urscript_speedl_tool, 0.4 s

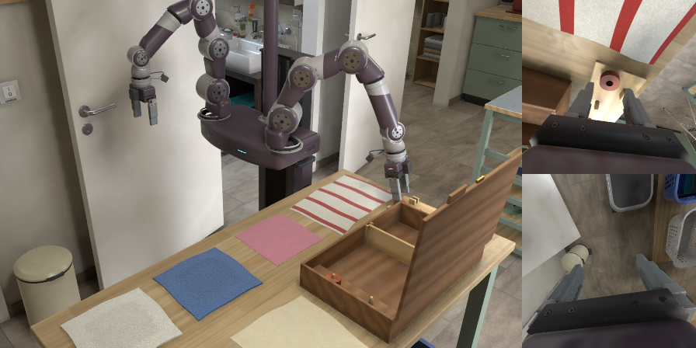R -418 718 1764, 0 100 0, 70 0 -72, 94. L 472 893 1523, 21 97 -15, 60 -1 80, 53. Base. Camera 953, 0 47 88, 100 0 0

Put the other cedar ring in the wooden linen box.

speedl(in_tool([0.000, 0.000, 0.000, 0.00, 0.00, 0.00]), a=5) # right
rq_move(0) # right
speedl(in_tool([0.007, 0.000, 0.023, 0.00, 0.00, 0.00]), a=5) # left
rq_move(110) # left
set_base([0.000, 0.000, 0.000])
